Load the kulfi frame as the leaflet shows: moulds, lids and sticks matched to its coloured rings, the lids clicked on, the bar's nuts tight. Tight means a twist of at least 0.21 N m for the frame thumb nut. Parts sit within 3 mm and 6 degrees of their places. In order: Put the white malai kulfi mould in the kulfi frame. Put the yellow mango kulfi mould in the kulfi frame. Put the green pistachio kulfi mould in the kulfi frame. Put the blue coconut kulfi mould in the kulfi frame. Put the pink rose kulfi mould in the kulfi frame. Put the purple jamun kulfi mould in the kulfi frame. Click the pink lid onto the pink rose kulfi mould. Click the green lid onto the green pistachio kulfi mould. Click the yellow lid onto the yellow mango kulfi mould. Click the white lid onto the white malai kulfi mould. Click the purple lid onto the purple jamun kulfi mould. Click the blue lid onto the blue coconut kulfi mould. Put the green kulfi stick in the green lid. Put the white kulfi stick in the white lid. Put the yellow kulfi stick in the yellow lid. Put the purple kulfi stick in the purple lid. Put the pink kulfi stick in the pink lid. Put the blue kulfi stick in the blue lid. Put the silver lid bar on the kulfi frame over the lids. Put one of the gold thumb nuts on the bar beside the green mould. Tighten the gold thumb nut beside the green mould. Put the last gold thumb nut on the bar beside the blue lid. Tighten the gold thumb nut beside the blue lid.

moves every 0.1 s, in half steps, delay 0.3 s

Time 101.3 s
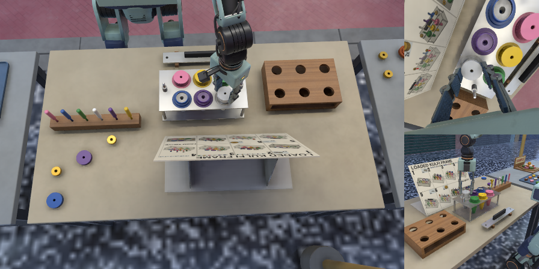C572 R523719356500600500430500572048e495594420

hold
hold
R500512500500502500515
R500512500500502500513
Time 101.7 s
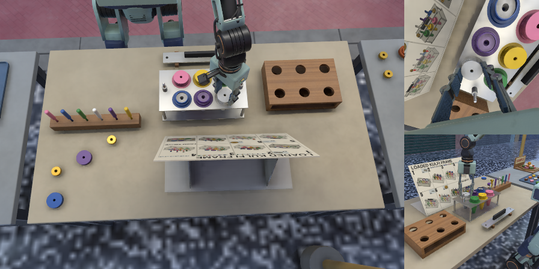C572 R523722357500600499430501572048e496596419

hold
hold
R498498500
hold
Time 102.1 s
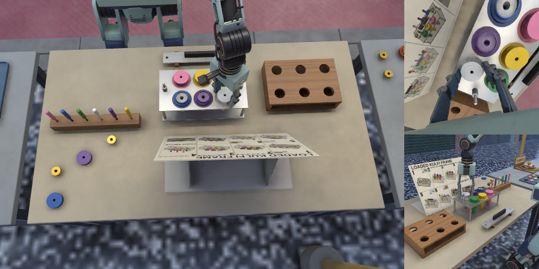C572 R523724356500600500431500572061e497596419

hold
hold
R500486500
R500472500
R494454498500496500500
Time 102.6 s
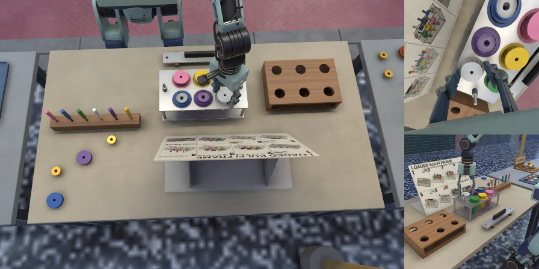C572 R523724357500600500431501572061e497596419

R483444493500492500508
R459460485500484500500
R436488475500476500500
R417508466502470502500
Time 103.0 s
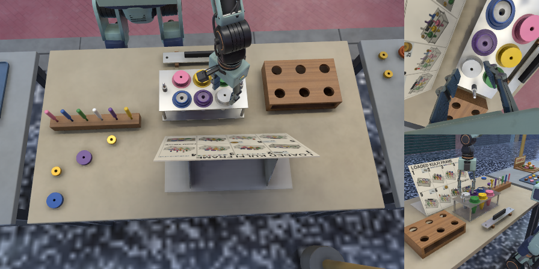C572 R522716356500600499429501571062e494593421

R409518463502466500500
R405522463500464500500
R405522463500464500500
R405522463500464500500e463506461
